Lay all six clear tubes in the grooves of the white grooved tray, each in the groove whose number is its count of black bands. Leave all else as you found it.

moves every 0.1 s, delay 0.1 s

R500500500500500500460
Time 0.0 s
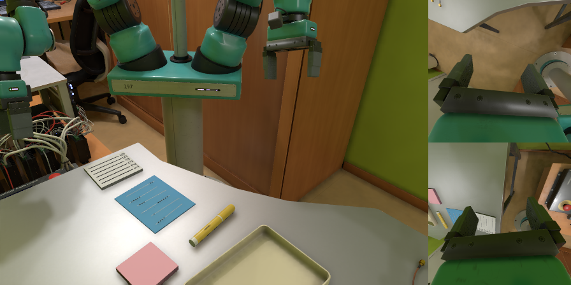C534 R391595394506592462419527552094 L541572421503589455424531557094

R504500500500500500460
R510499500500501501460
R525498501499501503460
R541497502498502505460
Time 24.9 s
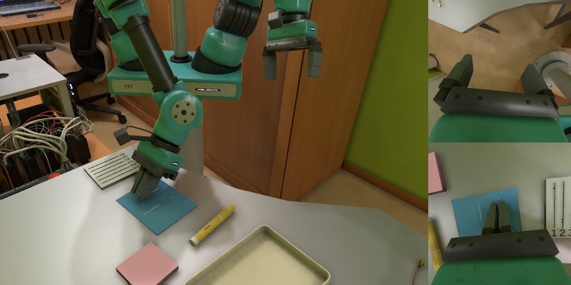C534 R459622378457576452427501568001 L541572421503589455424531557094

hold
hold
hold
hold
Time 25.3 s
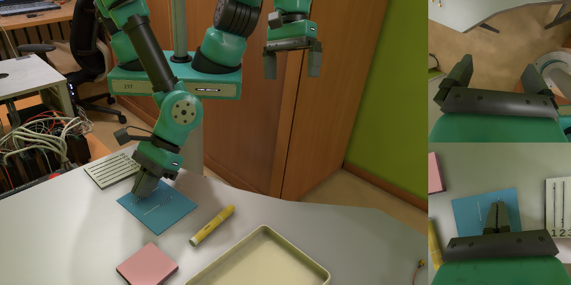C534 R459622378457576452427501568001 L541572421503589455424531557094

hold
R497495506
R493489514
R483487524500502500500
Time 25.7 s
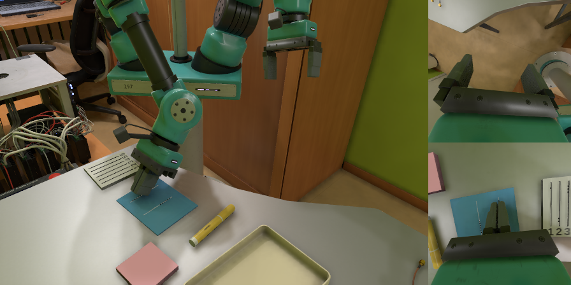C534 R458620380457576452427501568001 L541572421503589455424531557094

R472490531500503500500
R465493534500504500500
R464496533500504500500
R463499532500503501500
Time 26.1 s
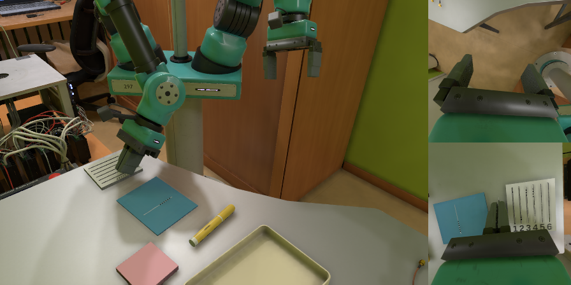C534 R446617393455576454429501571001 L541572421503589455424531557094

R463501530500503501500
R471506520500503500500
R480510510
R490509503
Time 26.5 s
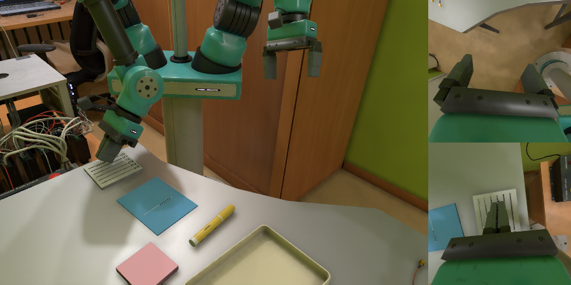C534 R432618404453576456432501574001 L541572421503589455424531557094

R497506501
R500503500
hold
hold
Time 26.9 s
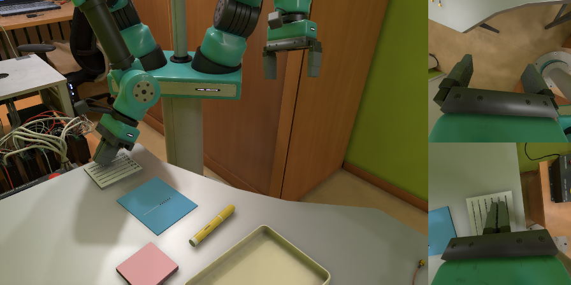C534 R431620404452576456433501574001 L541572421503589455424531557094

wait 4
R501500500500501500508
hold
R500500500
hold
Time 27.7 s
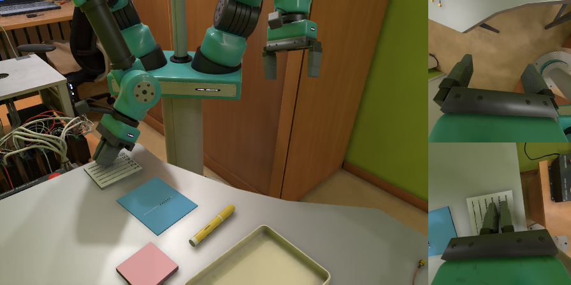C534 R431620404452576456433501574008 L541572421503589455424531557094

hold
hold
hold
R506495498
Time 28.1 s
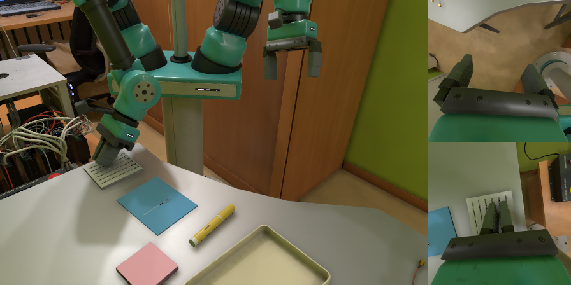C534 R431620404452576456433501574008 L541572421503589455424531557094

R514490495500499500500
R524490485500498500500
R532494475500498500500
R538496469500498500500
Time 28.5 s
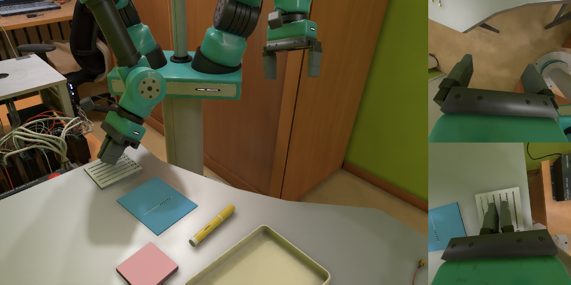C534 R436617401453576455432501573008 L541572421503589455424531557094

R539497466500497500500
R539500464500497500500
R538503464500497500500
R536505465500497500500
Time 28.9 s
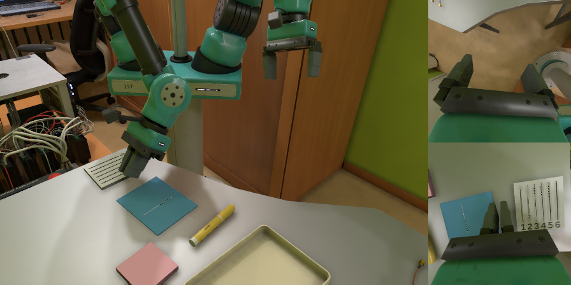C534 R453616387454576454429500571008 L541572421503589455424532557094

R531506467
R521509474499498500500
R509511483
R502507492
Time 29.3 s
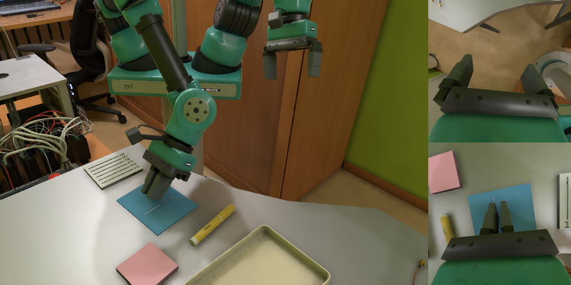C534 R467619373456576453427500569008 L541572421503589455424532557094

hold
hold
hold
R500502500
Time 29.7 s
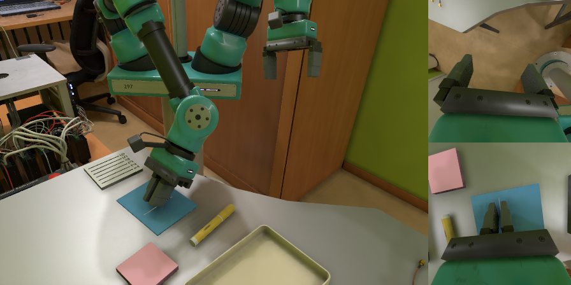C534 R467621371456576452427501568008 L541572421503589455424531557094

R500504499
hold
R500501500
R500501500500500500497
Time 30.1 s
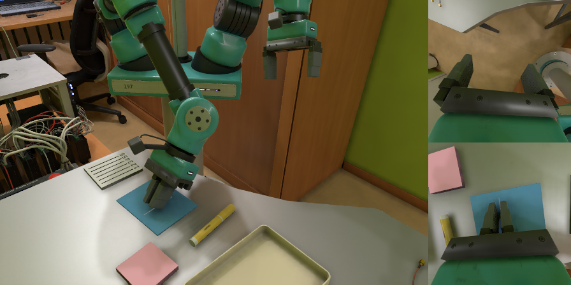C534 R467622371456576452427501568008 L541572421503589455424531557094

hold
hold
hold
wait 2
R498496505
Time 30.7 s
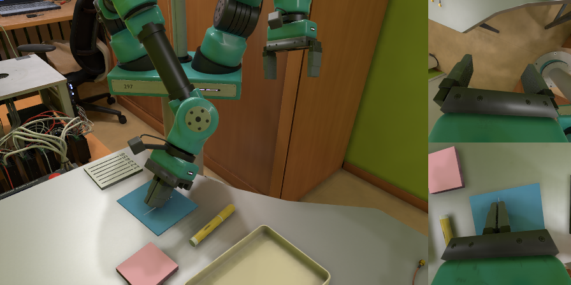C534 R467622371456576452427501568001 L541572421503589455424531557094

R495492511
R486490519500501500500
R476492527500502500500
R470493531500502500500
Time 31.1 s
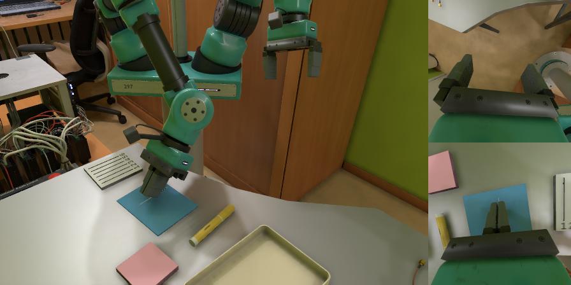C534 R463619377456576452427501569001 L541572421503589455424531557094

R469494532500502500500
R468496532500502500500
R466498532501503501500
R465499531501503501500
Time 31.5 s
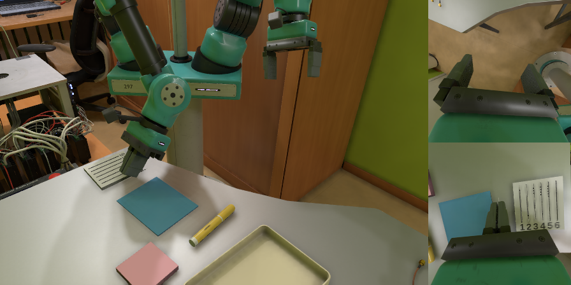C534 R449617391454576453430501571001 L541572421503589455424531557094

R465500530500502500500
R466502528500502500500
R469504525
R476507517501502500500
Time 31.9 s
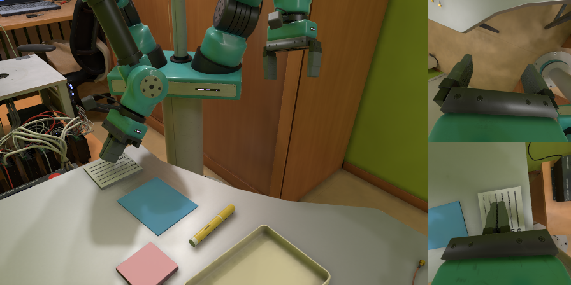C534 R434617403452576455432501573001 L541572421503589455424531557094

R484508508
R493508502
R498506501
hold
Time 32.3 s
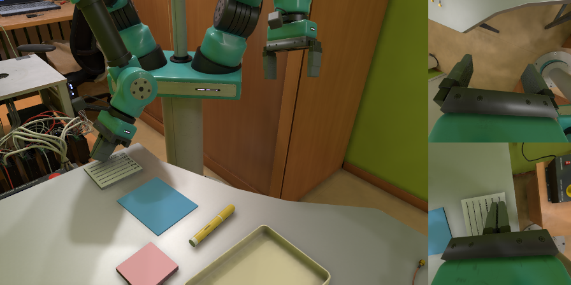C534 R428620407452576456433500574001 L541572421503589455424531557094

hold
hold
R500500499500500500508
hold
R500500500
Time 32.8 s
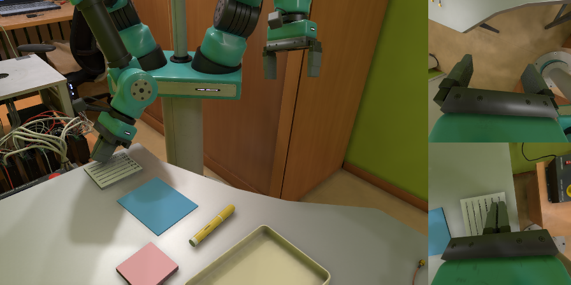C534 R428620406452576456433500574005 L541572421503589455424531557094

hold
hold
hold
R509492508
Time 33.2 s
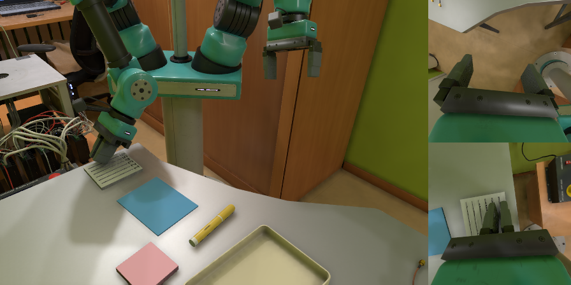C534 R428620407452576456433500574008 L541572421503589455424531557094

R518484516
R526480522
R527483523
R523488521
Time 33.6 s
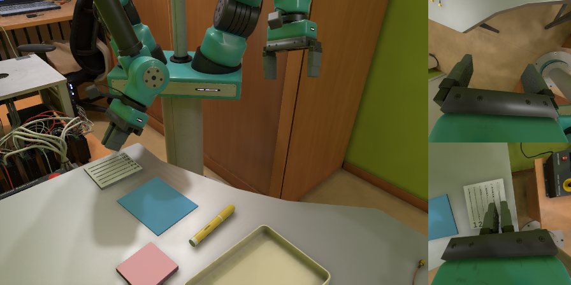C534 R436614414452576456433500574008 L541572421503589455424531557094

R516495515
R508498507
hold
R500500500
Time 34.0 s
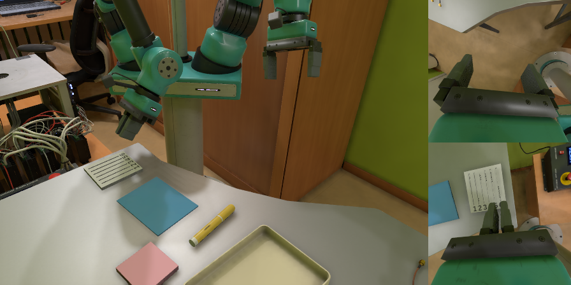C534 R442612419452576456433500574008 L541572421503589455424531557094

hold
R501500500500500500540
R501496501500500500540
R502491502500500500540
R504481504500500500540
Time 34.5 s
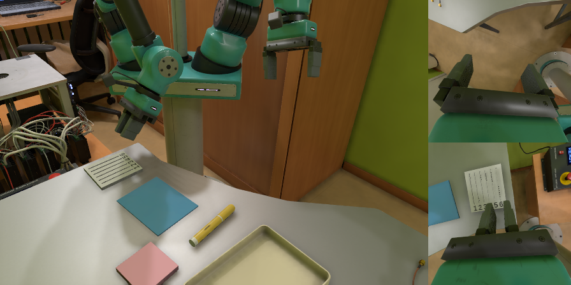C534 R442610420452576456433500574023 L541572421503589455424531557094

R506472505500500500540
R507468506500500500540
R507468506500500500540
R507469506500500500540
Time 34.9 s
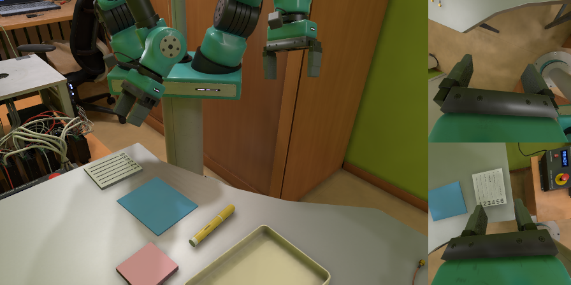C534 R445599422452576456433500574059 L541572421503589455424531557094

R507470506
R505478505
R503486503
hold
